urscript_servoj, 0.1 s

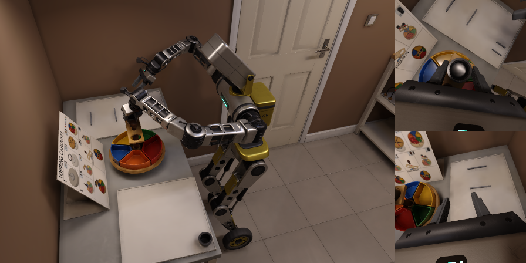R joints 123 71 -109 118 -106 61 45, 511 -285 237, 71 9 -70, 13 -99 0, 51. L joints 102 11 -83 65 -76 73 -14, 557 -55 239, 19 -48 -86, -93 -37 0, 55. Torso joints 416. Base. Camera 579 1116 1188, -21 -71 -68, -97 26 3
servoj([2.1400, 1.2343, -1.8958, 2.0556, -1.8465, 1.0657, 0.7869]) # right
rq_move(136) # right
servoj([1.7722, 0.2001, -1.4556, 1.1284, -1.3246, 1.2658, -0.2470]) # left
rq_move(127) # left
set_torso([0.416])
set_base([0.000, 0.000, 0.0000])

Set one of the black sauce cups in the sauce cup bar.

servoj([1.7500, 0.2099, -1.4657, 1.1522, -1.3391, 1.2416, -0.2408]) # left
rq_move(150) # left
set_base([0.000, 0.000, 0.0002])
